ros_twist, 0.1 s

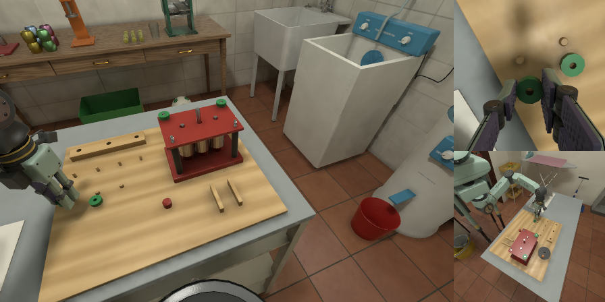R 574 319 65, 1 0 -100, -19 -98 0, 27. Base. Head -10 45. Camera 236 -14 492, 70 -12 -70, -17 -99 0

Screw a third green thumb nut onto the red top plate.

twist: {linear: {x: 0.024, y: -0.127, z: 0.162}, angular: {x: 0.00, y: 0.00, z: 1.01}}
gripper: {position: 0.018}
cmd_vel: {linear: {x: 0.000, y: 0.000}, angular: {z: 0.00}}
head: {pan: 0.00, tilt: 0.00}
